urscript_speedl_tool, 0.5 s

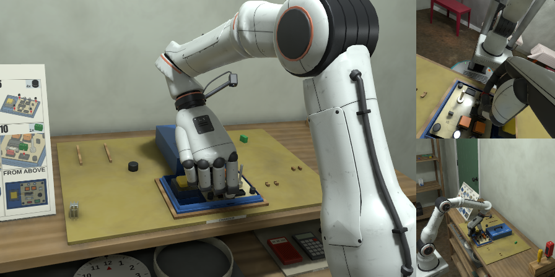R 73 456 739, 21 98 6, 32 -1 -95, 0, tips 24 53 153, 26 77 156, 9 64 89, -15 61 79, -31 59 72. Base. Camera 1310, 4 41 91, 100 -9 0

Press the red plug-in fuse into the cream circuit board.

speedl(in_tool([0.001, 0.000, -0.001, 0.00, 0.00, 0.00]), a=5)
rq_move(255)
set_thumb([-0.003, -0.009, 0.003])
set_index([-0.002, 0.006, 0.004])
set_middle([0.000, 0.000, 0.000])
set_ring([0.000, 0.000, 0.000])
set_little([0.000, 0.000, 0.000])
set_base([0.000, 0.000, 0.000])
